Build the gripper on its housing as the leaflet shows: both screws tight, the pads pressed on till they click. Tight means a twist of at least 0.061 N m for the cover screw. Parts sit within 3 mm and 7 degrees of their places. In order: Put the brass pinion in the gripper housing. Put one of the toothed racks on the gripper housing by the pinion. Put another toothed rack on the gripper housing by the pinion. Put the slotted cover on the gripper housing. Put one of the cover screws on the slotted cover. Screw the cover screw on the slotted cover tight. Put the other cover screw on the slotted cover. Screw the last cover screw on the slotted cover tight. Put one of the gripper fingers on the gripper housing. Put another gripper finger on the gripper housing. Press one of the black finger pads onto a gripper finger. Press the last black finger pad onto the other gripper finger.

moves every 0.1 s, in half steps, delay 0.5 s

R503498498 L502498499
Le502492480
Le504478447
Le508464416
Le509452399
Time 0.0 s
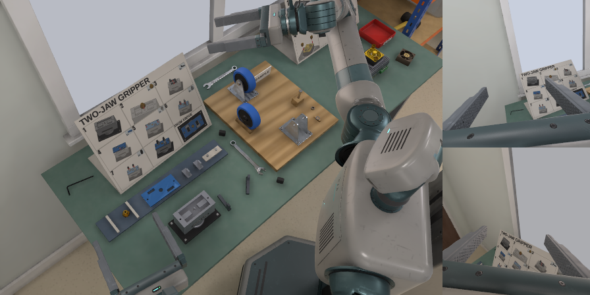C558 R502676445405530504512524596128e601703503 L457714328448507585586506551128e513786245

Le510444396
R501498497 Le509440399
Le510434404
Le509430406
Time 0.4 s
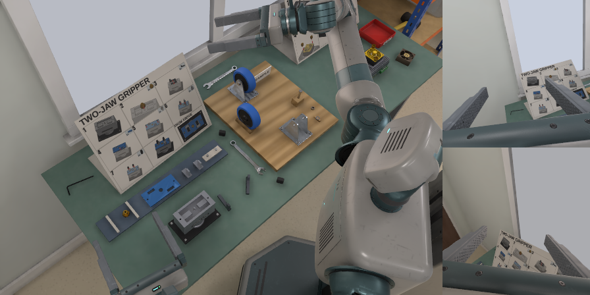C558 R502676445405530504512524596128e601703503 L457713329448507585585506552128e514784239

Le508426412
Le507422417
Le507420425
Le506432439
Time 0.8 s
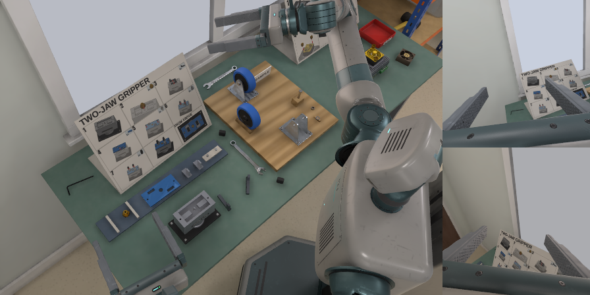C558 R502676445405530504512524596128e601703503 L457713328448507585585506552128e515775224

hold
hold
hold
hold
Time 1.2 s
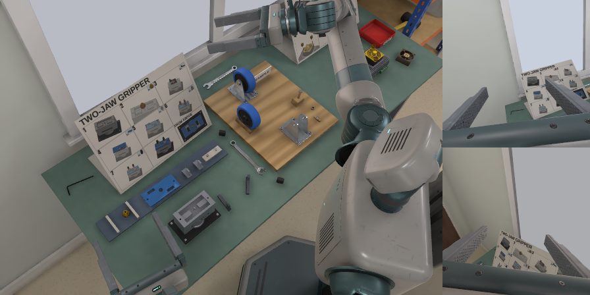C558 R502676445405530504512524596128e601703503 L457714328448507585585506552128e516763211

hold
L503498498 B500501498
B498506490
B495515477
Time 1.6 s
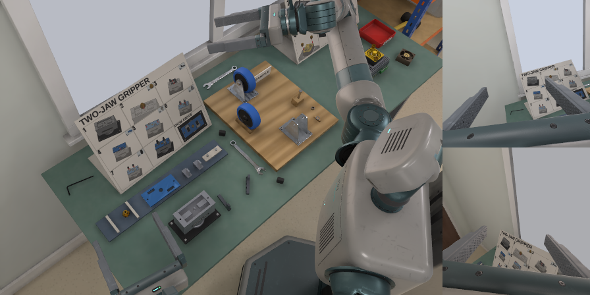C558 R502676445405530504512524596128e601703503 L457714328448507585585506552128e517758206

B492524463
B491532450
B489539440
B488545431
B487549425
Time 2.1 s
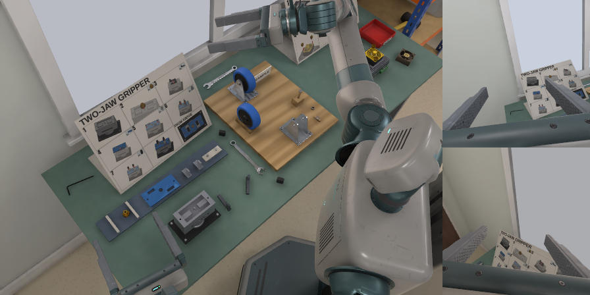C558 R504677446405530506514524596128e606703500 L457714330450508586586506550128e513758206

B487551422
B487551421
B487549423
B488546428
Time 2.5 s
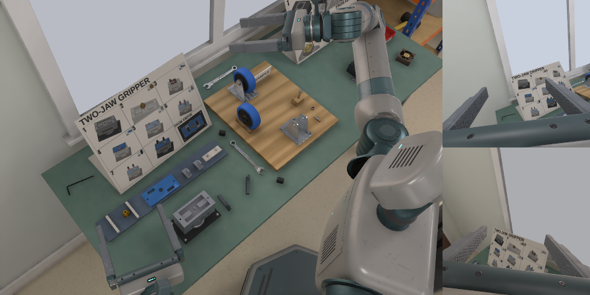C558 R523676445407530520528524593128e634703483 L459713338463507593593506536128e494758207

B489541435
B490535445
B492528457
B494519470
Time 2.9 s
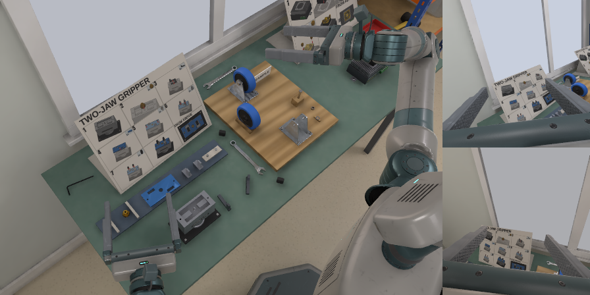C558 R549676439414530540548524584128e666703451 L463713349485507599599506515128e468758215

B497510483
hold
hold
hold
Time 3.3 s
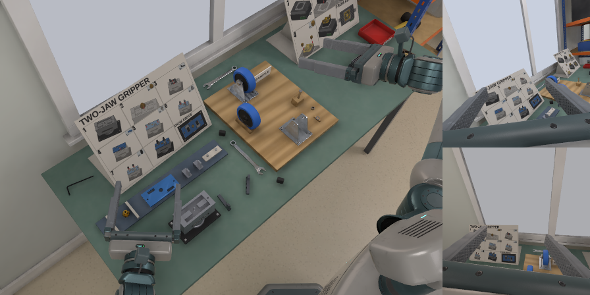C558 R569676431422530555562524575128e685703425 L468714357503507600600506497128e451758223

hold
hold
hold
hold
